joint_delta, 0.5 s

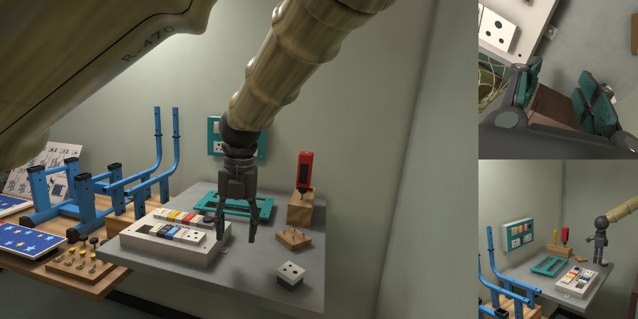R joints 155 49 18 129 -67 -58 23, 552 -320 97, 0 1 -100, 43 -90 -1, 58. Torso joints 583. Base. Camera 103 -576 394, 84 48 -25, 50 -87 3

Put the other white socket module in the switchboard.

R568531353429505509744500 B500500500
